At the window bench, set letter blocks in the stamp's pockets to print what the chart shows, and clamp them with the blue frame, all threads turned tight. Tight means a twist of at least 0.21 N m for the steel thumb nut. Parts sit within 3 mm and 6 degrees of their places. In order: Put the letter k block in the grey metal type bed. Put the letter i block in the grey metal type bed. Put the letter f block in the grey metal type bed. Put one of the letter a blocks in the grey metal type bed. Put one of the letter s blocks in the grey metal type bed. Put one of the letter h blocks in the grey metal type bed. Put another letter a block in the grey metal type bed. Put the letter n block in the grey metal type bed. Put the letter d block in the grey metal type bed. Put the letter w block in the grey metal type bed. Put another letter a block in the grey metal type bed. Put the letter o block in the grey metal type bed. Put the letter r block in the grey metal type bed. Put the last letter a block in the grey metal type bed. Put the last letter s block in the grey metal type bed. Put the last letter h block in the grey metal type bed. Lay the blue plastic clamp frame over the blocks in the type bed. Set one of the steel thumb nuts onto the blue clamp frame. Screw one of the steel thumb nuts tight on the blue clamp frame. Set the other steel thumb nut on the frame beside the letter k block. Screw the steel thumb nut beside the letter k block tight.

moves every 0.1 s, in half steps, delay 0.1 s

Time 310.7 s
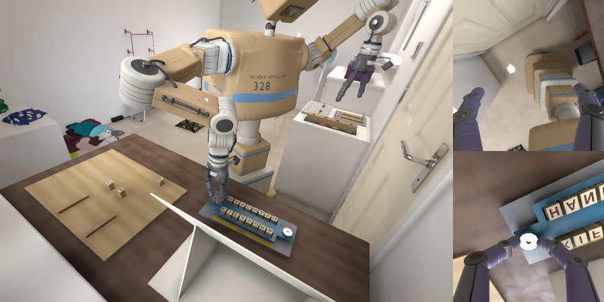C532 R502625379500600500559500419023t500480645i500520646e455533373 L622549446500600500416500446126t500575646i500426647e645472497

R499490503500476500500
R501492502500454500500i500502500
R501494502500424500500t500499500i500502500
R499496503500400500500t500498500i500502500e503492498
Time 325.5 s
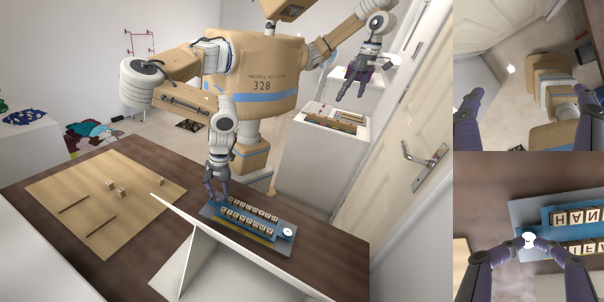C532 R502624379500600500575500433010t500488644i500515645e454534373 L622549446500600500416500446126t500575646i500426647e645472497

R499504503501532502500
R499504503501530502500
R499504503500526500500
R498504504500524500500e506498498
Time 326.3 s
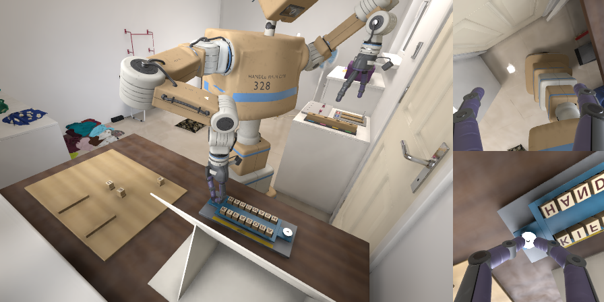C532 R502624379500600500549500413011t500487644i500515645e455534373 L622549446500600500416500446126t500575646i500426647e645472497

R499504503500512500500
hold
hold
R499498503500500500500
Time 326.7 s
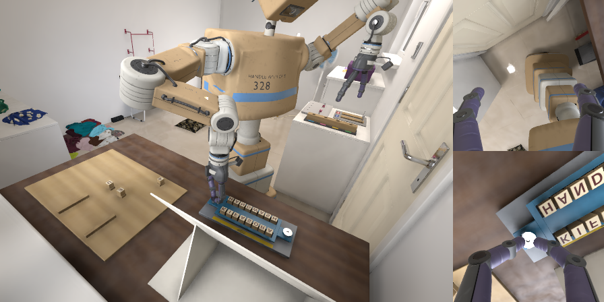C532 R502624379500600500546500411011t500487644i500515645e455534373 L622549446500600500416500446126t500575646i500426647e645472497

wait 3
Rt500525486
R499502503t500521489i500467481
R499504503t500506497i500485493
Rt500490501i500506500
R499504503501504502500t500485502i500512502
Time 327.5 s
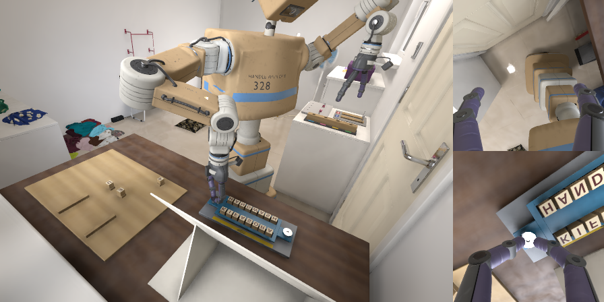C532 R502624379500600500546500411011t500487644i500515645e454534373 L622549446500600500416500446126t500575646i500426647e645472497

R498502504t500483503i500515503
R498498504t500482504i500512502
R499490503t500492502i500504501
R499476503499498498500t500501500e497482499
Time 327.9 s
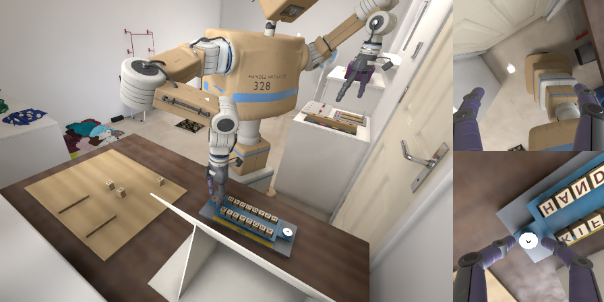C532 R502625379499600500545501411043t500469646i500528647e455534373 L622549446500600500416500446126t500575646i500426647e645472497

R499456503499492498500i500499500e499460498
R501434502500482500500e501442497
R501412502501464502500t500502500e501430502
R501400502501446502500t500501500e497416507
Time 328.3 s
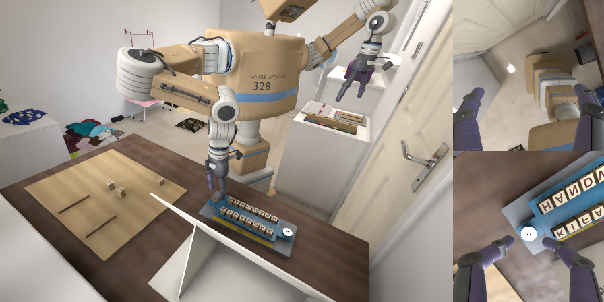C532 R502615379500600500553500415040t500471646i500528647e454523373 L622549446500600500416500446126t500575646i500426647e645472497

R501406502500436500500e496420512
R501424502500438500500e500432514
R499450503501452502500e502450511
R499468503501468502500
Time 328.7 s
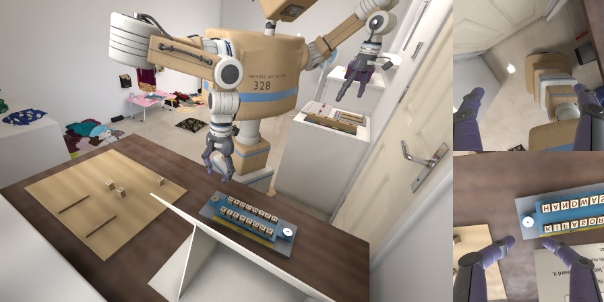C532 R502598379501600500583499444039t500472646i500528647e452509376 L622549446500600500416500446126t500575646i500426647e645472497

R501484502
R501494502501496502500
hold
R499498503
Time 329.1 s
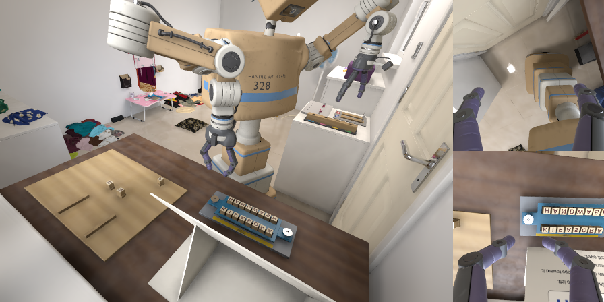C532 R502595379500600500588500452039t500472646i500528647e452508377 L622549446500600500416500446126t500575646i500426647e645472497

hold
hold
hold
hold
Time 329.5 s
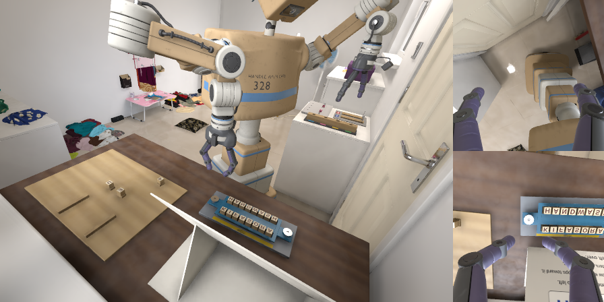C532 R502595379500600501588500452039t500472646i500528647e453508377 L622549446500600500416500446126t500575646i500426647e645472497

hold
hold
hold
hold
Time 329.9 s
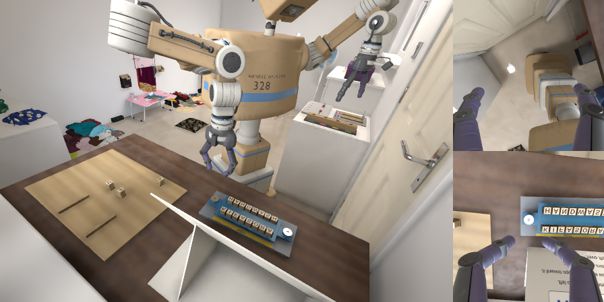C532 R502595379500600501588500452039t500472646i500528647e453508377 L622549446500600500416500446126t500575646i500426647e645472497

done
